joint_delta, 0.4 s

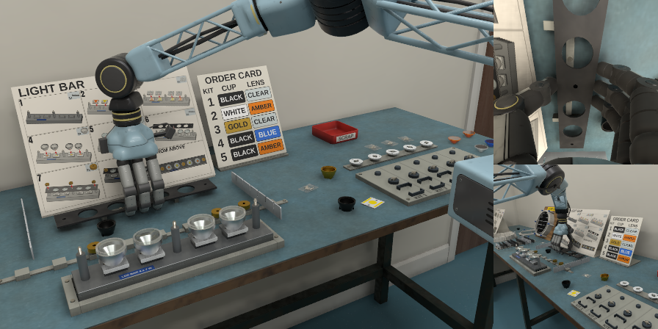R joints -23 77 50 54 -52 69 -125, 716 598 825, -3 0 -100, -99 -15 3, 54, tips 0 -40 176, 30 37 178, 0 37 178, -30 37 178. Torso joints 524. Base. Camera -289 663 1308, 88 -28 -39, -32 -95 -4

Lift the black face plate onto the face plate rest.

R500500499501500499500506t500495500i500504500m500504500r500504500 B500500500
